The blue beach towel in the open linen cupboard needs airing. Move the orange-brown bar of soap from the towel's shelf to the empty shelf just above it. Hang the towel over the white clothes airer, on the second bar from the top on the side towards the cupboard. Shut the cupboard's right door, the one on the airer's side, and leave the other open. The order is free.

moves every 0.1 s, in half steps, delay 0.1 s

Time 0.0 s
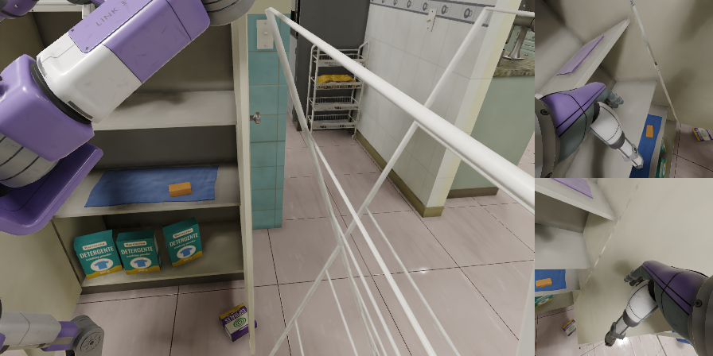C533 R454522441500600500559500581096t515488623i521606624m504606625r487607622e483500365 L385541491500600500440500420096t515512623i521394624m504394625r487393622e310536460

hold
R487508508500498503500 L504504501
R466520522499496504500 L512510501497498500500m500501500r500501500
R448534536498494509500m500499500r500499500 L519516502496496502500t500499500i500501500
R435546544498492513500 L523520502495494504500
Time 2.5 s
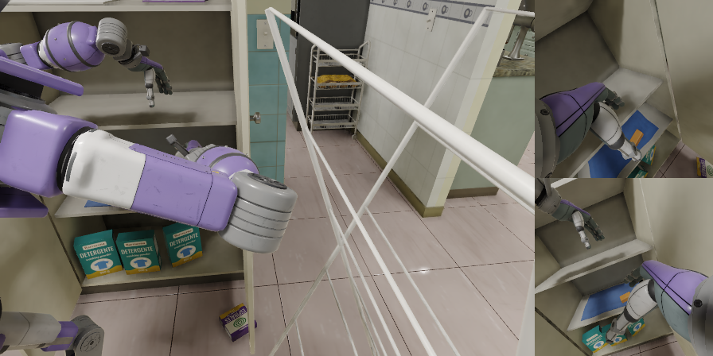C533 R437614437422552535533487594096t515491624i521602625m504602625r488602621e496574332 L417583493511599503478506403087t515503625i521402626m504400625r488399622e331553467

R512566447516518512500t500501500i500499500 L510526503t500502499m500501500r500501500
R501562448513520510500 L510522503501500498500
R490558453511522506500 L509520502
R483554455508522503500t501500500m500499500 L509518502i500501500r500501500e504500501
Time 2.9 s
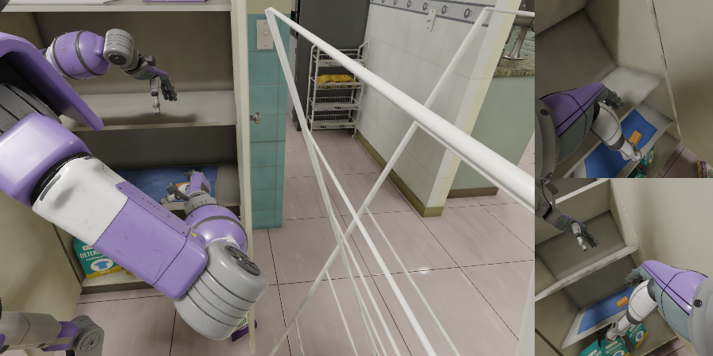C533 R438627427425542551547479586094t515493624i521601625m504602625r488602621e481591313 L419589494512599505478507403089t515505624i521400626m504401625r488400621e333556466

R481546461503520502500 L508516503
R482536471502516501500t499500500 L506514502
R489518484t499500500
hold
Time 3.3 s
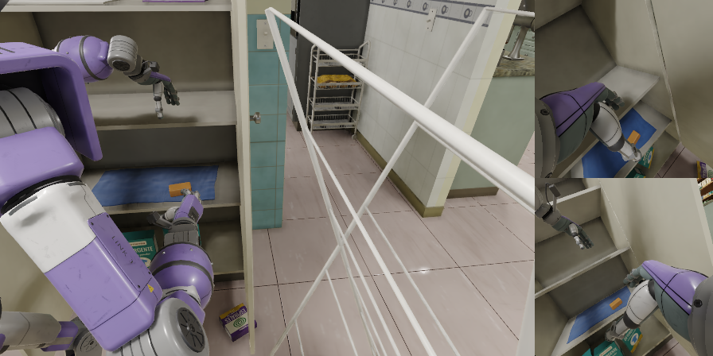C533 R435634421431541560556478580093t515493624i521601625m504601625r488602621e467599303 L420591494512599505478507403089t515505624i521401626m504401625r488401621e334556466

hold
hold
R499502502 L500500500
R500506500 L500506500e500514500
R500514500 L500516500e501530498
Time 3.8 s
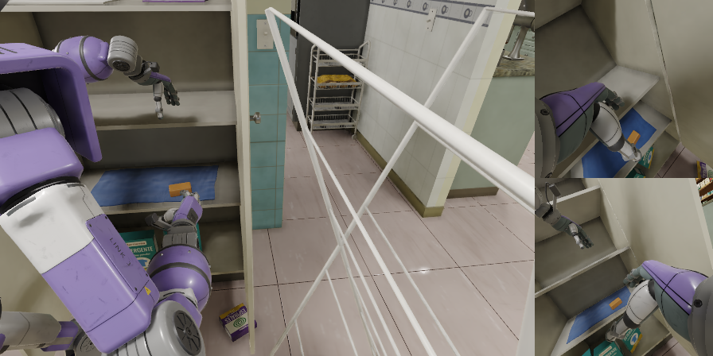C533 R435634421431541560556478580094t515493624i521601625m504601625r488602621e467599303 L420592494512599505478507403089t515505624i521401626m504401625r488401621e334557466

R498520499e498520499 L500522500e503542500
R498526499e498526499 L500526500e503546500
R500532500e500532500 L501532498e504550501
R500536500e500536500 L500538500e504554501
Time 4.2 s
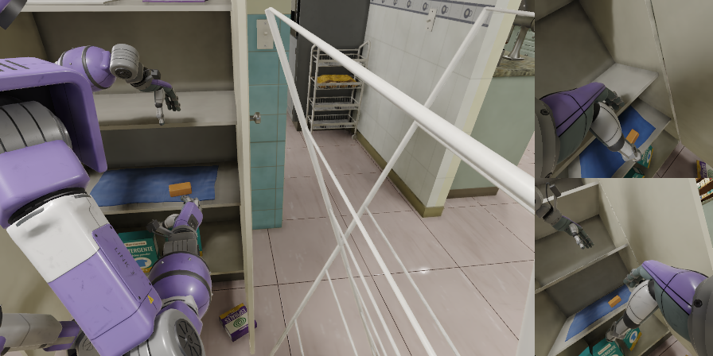C533 R435640421431541560556478580094t515493624i521601625m504601625r488602621e467605303 L420598494512599504478507403089t515505624i521401626m504401625r488401621e334567466

R500542500e502540501 L500542500e503558500
R500546500e502540504 L500546500e503560500
R500552500e502542504 L500552500e504562498
R500546500e500540503 L502546501e503558500
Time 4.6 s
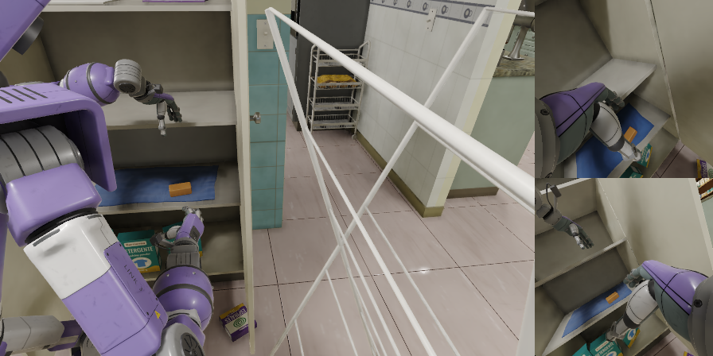C533 R435651421431541560556478580094t515493624i521601625m504601625r488602621e468614304 L420609494512599505478507403089t515505624i521401626m504401625r488401621e335580466

R500538500499500502500e500538500 L500538500e503550500
R500538500e500538500 L500538500e502548501
R500540500e502538501 L500540500e502548501
R502540501e502538501 L500542500e503550500
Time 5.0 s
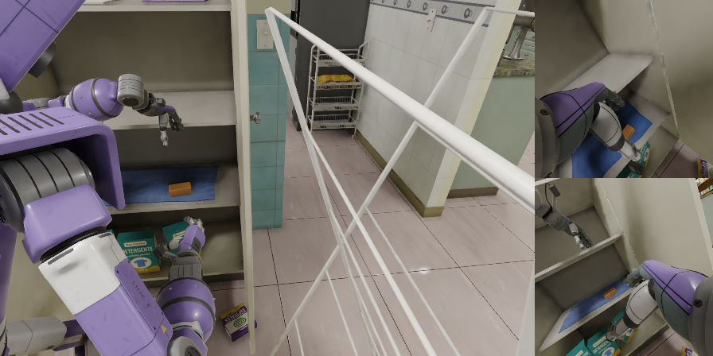C533 R435660420431541559556479580094t515493624i521601625m504601625r488602621e468622304 L420618494512599505478507403089t515505624i521401626m504401625r488401621e336591466

R502536501e500536500 L500538500e504548501
R500538500e502536501 L500540500e503548500
R500540500e502536501 L502538501e503546502
R500544500e502538501 L500542500e503548502
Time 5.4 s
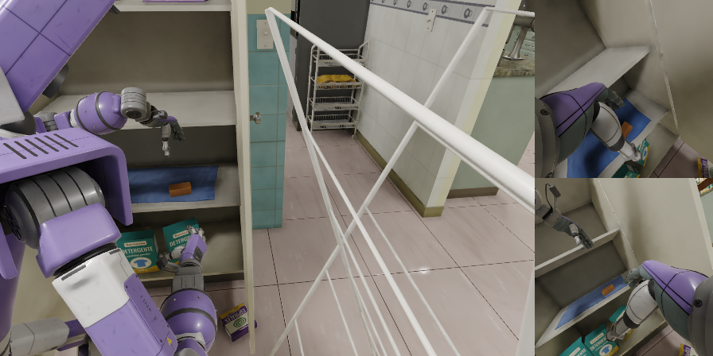C533 R435669421431541559556479580094t515493624i521601625m504601625r488602621e468630304 L420627494512599505478507403089t515505624i521401626m504401625r488401621e336602466

R500540500e500538500 L500540500e503548502
R500538500e500538500 L500538500e503548502
R500538500e500540500 L500538500e503548502
R500542500e502540501 L502542501e503550502
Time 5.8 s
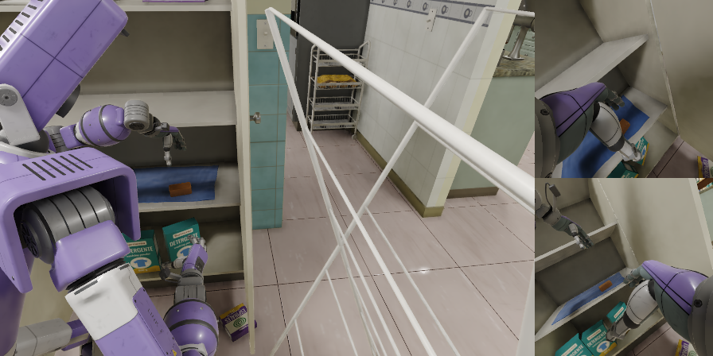C533 R435677421431541559556479580094t515493624i521601625m504601625r488602621e468639305 L420635494512599505478507403089t515505624i521401626m504401625r488401621e337613467

R500544500e502540501 L500544500e503552502
R502540501e502540501 L500542500e505550504
R500540500e502540501 L500542500e505550504
R500544500e500542500 L500544500499502502500e505554504
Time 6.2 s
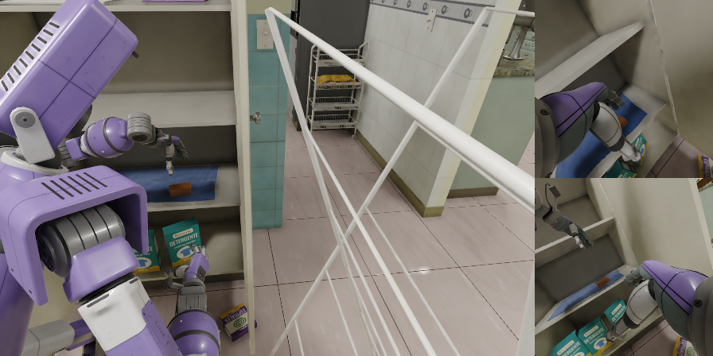C533 R435687421431541559556479580094t515493624i521601625m504601625r488602621e469648305 L420645494512599505478507403089t515505624i521401626m504401625r488401621e337624467

R500540500e500540500 L502538501e506550505
R500540500e500540500 L502538501e505550506
R500538500e501540498 L500538500e504550505
R500542500e502542501 L500542500e504552505
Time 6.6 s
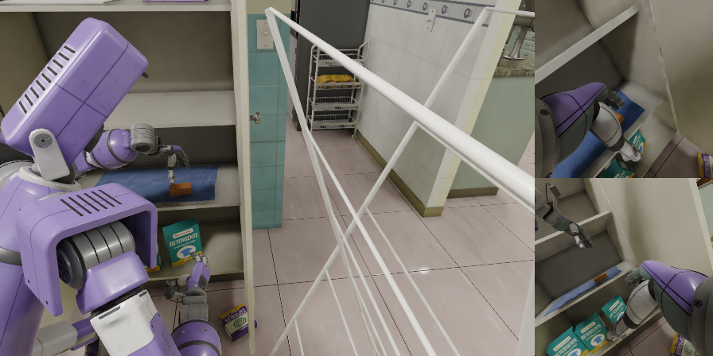C533 R435696421431541559556479580094t515493624i521601625m504601625r488602621e469657305 L421654494511599504477507403089t515505624i521401626m504401625r488401621e339635468

R500538500e503540500 L500540500e505550506
R500540500e502542501 L500540500e505552506
R500540500e500542500 L500538500e505554506
R502538501e500542500 L500540500e505554506
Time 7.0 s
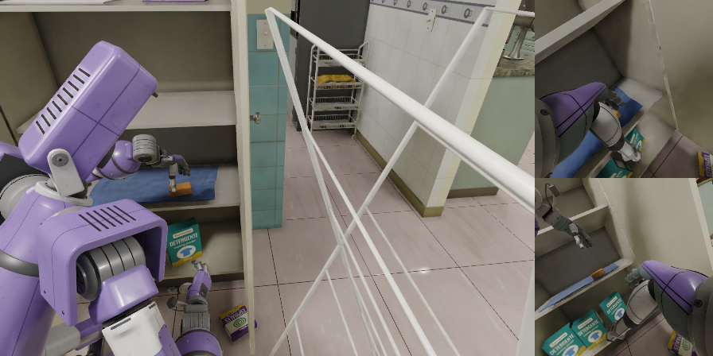C533 R435705421431541559556479580094t515493624i521601625m504601625r488602621e469666305 L421663494511599504477506403089t515505624i521401626m504401625r488401621e340647470

R502538501e502542501 L500540500e505552506
R500540500e502542501 L502540501e507554508
R500542500e502542501 L502540501e508554506
R500538500e500540500 L500538500e506552505
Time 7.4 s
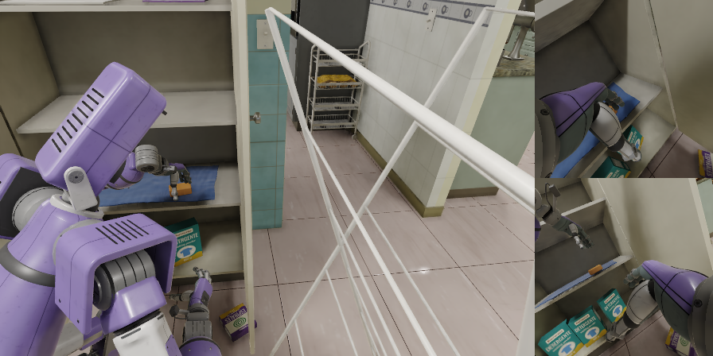C533 R435714421431541559556479580094t515493624i521601625m504601625r488602621e470676305 L421672495511599504477507403089t515505624i521401626m504401625r488401621e341659471

R499536502e500538500 L500536500e505548504
R500536500e502536501 L500534500501500498500e505548504
R500536500e502536501 L500536500e505550504
R500536500501500498500e502536501 L498536499e508550503
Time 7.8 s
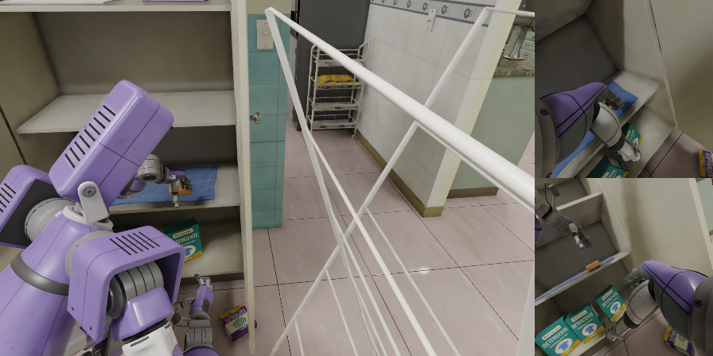C533 R435722421431541559556479580094t515493624i521601625m504601625r488602621e470684305 L421680495512599505477507403089t515505624i521401626m504401625r488401621e343670472

R500536500e502536501 L498536499e508548503
R500536500e502534501 L500536500e509548502
R500530500e502530501 L500530500e510544503
R500524500e502526501 L500524500e510538500
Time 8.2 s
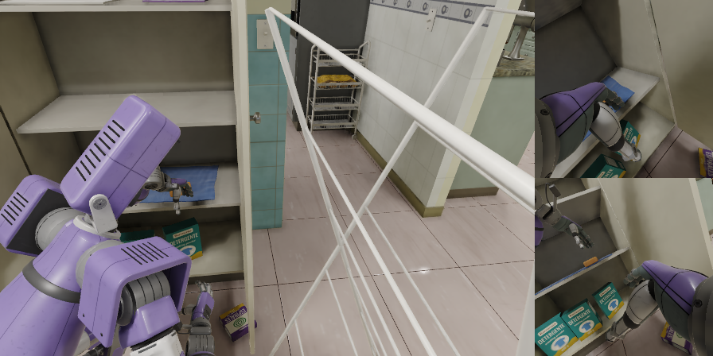C533 R435729421431541560556478580094t515493624i521601625m504601625r488602621e470691305 L420687494512599505477507403089t515505624i521401626m504401625r488401621e344680472

R500518500e502516501 L500518500e508528496
R500514500e500510503 L500512500e505520494
Re500504503 L498508499e505514494
hold
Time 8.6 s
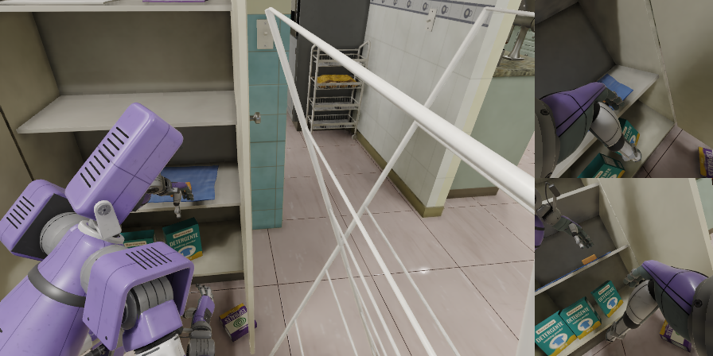C533 R435732421431541560556478580094t515493624i521601625m504601625r488602621e470694305 L420690494512599505477507403089t515505624i521401626m504401625r488401621e346685471

hold
L492500524504498495500
L483498550507496488500m500501500
L476496569509494484500
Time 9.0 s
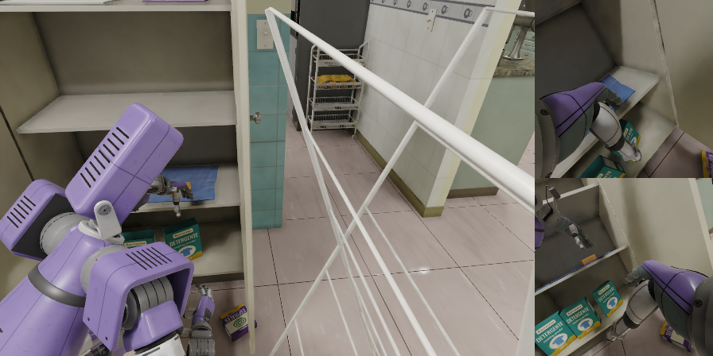C533 R435732421431541560556478580094t515493624i521601625m504601625r488602621e470694305 L419690498515599506479510403089t515505624i521401626m504401625r488401621e344685471

L473496582509492484500t500499500r500501500
L469494592509488484500i500501500
L468492591508484489500
L468490591506478495500
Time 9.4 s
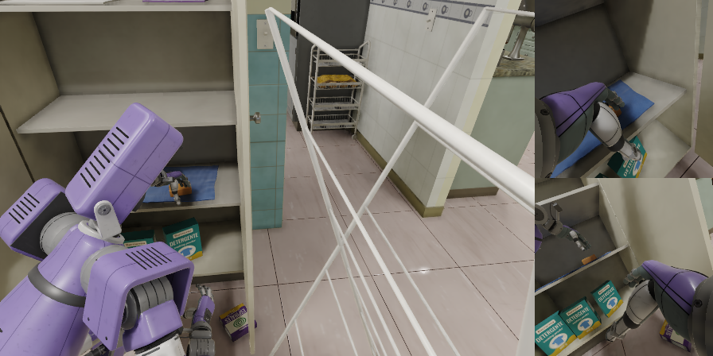C533 R435732421431541560556478580094t515493624i521601625m504601625r488602621e470694305 L413688519525596515489518402087t515504624i521402626m504402625r488401621e334683469

L468488591506472499500
L473488577502468504500e528484523
L478492563498468509500
L481494553498468513500
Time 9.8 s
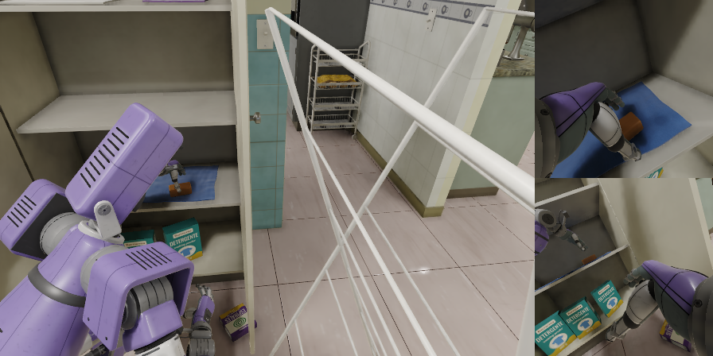C533 R435732421431541560556478580094t515493624i521601625m504601625r488602621e470694305 L406686537519596521511519402087t515504624i521402626m504402625r488401621e340680473

L485496541495470516500
L489498532494472515500
L492504524494474515500
L494512515496480512500
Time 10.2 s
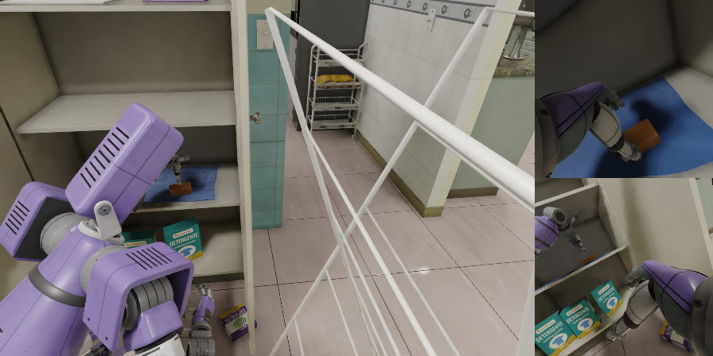C533 R435732421431541560556478580094t515493624i521601625m504601625r488602621e470694305 L403686544503598519530517406087t515504624i521402626m504402625r488401621e350676478

L496516509497488508500
L498512506498494506500
hold
hold
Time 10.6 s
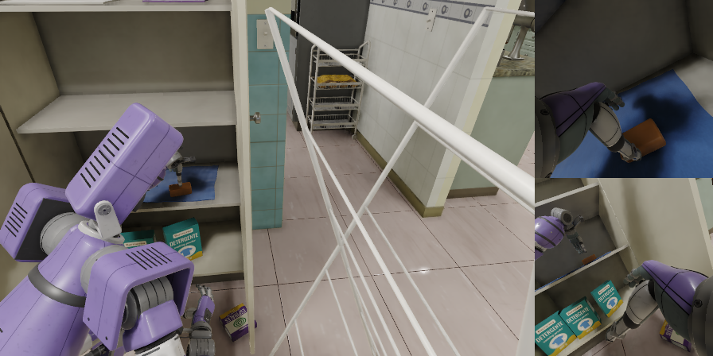C533 R435732421431541560556478580094t515493624i521601625m504601625r488602621e470694305 L402688546497599517535517408087t515504624i521402626m504402625r488401621e353676478

hold
L498512499
L498526496t500499500i500501500m500501500r500501500
L498538496
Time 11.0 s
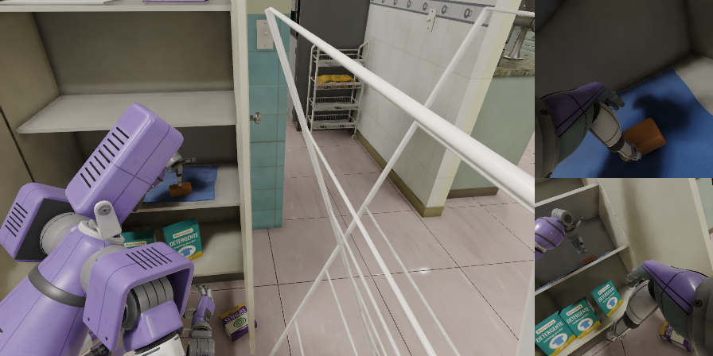C533 R435732421431541560556478580094t515493624i521601625m504601625r488602621e470694305 L402691545497599517534517408087t515504624i521403626m504402625r488402621e352677478

L498542496t500497500i500501500m500503500r500503500
L498544496t500496501m500501500
L498540496t500490501i500504500m500503500r500504500
L500532497t500497500m500504500
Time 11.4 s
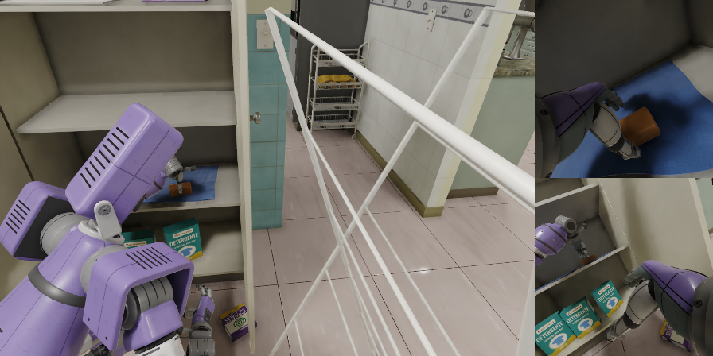C533 R435732421431541560556478580094t515493624i521601625m504601625r488602621e470694305 L401700545497598517534517408079t515499625i521405626m504404625r488405621e351681475

L498526499t500501500i500501500m500501500e489504494
L498514499t500493500i500504500m500504500
Lt500501499i500501499m500501500
Lt500496500i500502500m500502500
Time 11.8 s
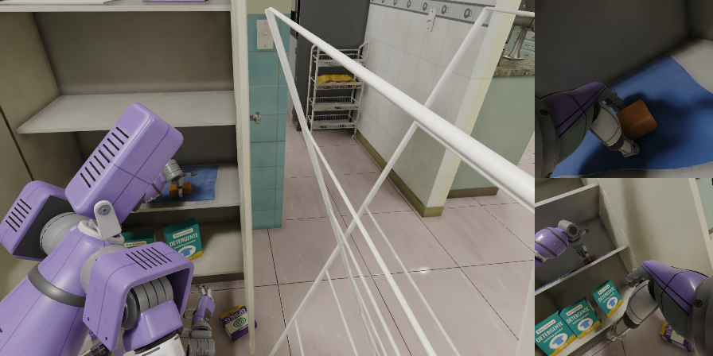C533 R435732421431541560556478580094t515493624i521601625m504601625r488602621e470694305 L401703544497598517534517408071t515495625i521409625m504408625r488406621e349682474

Lt499505499i500498500m500499500
Lt500498500i500503500m500503500r500503500
Lt500496500i500504500m500505500r500505500
Li500504500r500505500
Lt500496500i500505500m500505500r500505500
Lt500497500m500505500r500505500
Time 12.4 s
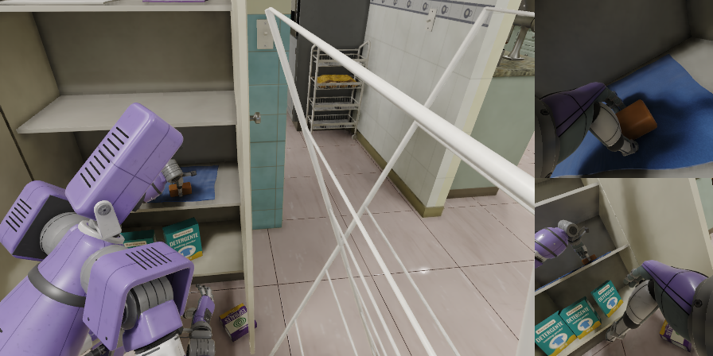C533 R435732421431541560556478580094t515493624i521601625m504601625r488602621e470694305 L401703544497598517534517408064t515492625i521412626m504413625r488411621e349682474

Lt500497500i500504500m500505500r500505500
Lt500496500i500505500m500505500r500505500
Li500505500m500505500r500505500
Lt500496500i500505500m500505500r500505500
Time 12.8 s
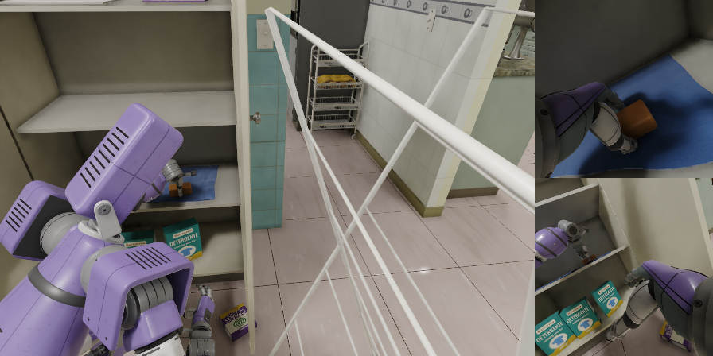C533 R435732421431541560556478580094t515493624i521601625m504601625r488602621e470694305 L401703544497598517534517408054t515488625i521419625m504419625r488418621e349682474

Lt500501500i500505500m500505500r499505500
Li500505500m499500500r499500500
Lt500499500i501500500m499500500r499500500
Lt500489499i500503499m500501499r500501500
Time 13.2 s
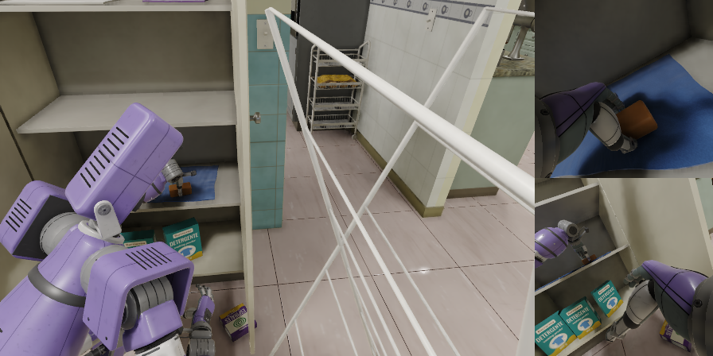C533 R435732421431541560556478580094t515493624i521601625m504601625r488602621e470694305 L401703544497598517534517408052t516489625i521423626m504422625r487421621e349682474

Lt500481498i500508499m501505499
L501498498501502498500t501477496i500512498m501507499r501503500
L507480490502506497500
L514458478504510495500t501477496i500513498m500508499r500504500
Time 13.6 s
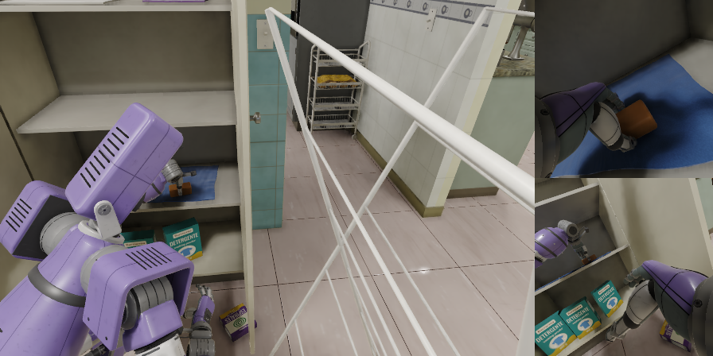C533 R435732421431541560556478580094t515493624i521601625m504601625r488602621e470694305 L401703544498598517533517407048t515486624i521423625m504422625r487421622e349682474

L525442459509518492500t501478496m500508498
L537436443512524487500
L543438435514528485500i499513498
L545442436514530488500
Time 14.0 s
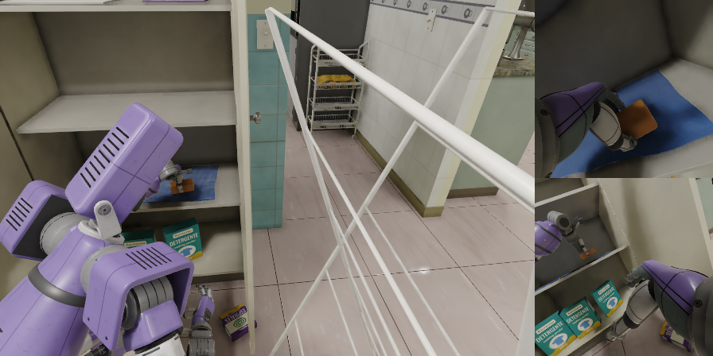C533 R435732421431541560556478580094t515493624i521601625m504601625r488602621e470694305 L408690534509597524521522405048t516486624i521424625m504423625r487422622e345682473

L547442440515530486500e490496500
L549442441515532486500
L550440443517532488500
L551438445517530488500
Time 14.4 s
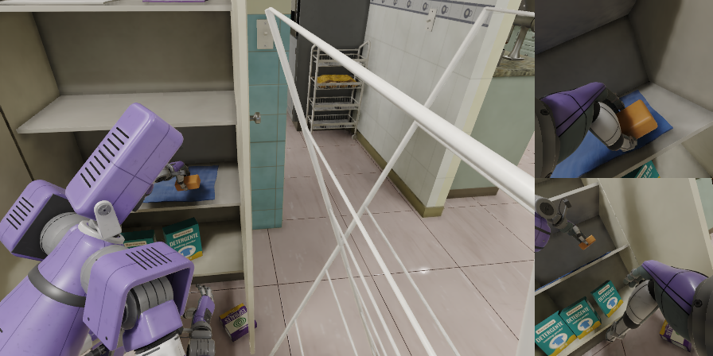C533 R435732421431541560556478580094t515493624i521601625m504601625r488602621e470694305 L419678521525592532501532405048t516486624i521424625m504423625r487422622e344682473

L551434448516530489500
L553430449517530490500
L555426453517530490500e527482518
L555424459517530490500t500477496r501504499
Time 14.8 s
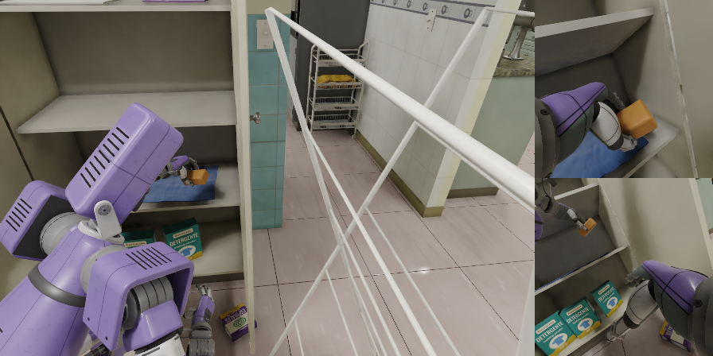C533 R435732421431541560556478580094t515493624i521601625m504601625r488602621e470694305 L431663510539585536483545412048t516486624i521424625m504423625r487422622e349680476

L555418463518528493500
L550416470516524495500
L547412480515522496500
L545408486513520500500
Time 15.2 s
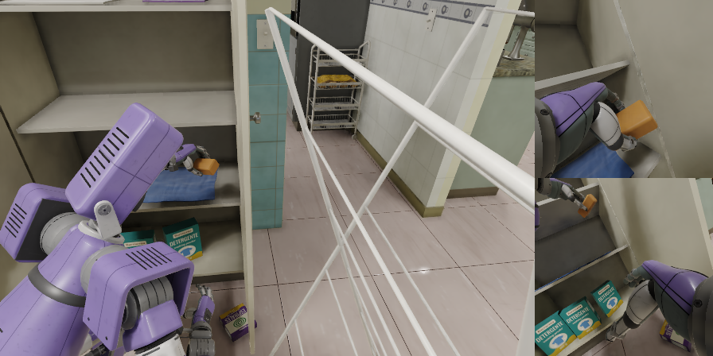C533 R435732421431541560556478580094t515493624i521601625m504601625r488602621e470694305 L443644502551578537469557424048t516487625i521424625m504424625r488423621e360672480

L541404495510514500500e552436524
L534402508508510503500e549426521
L525400524504506508500e546418519
L515402536502500511500
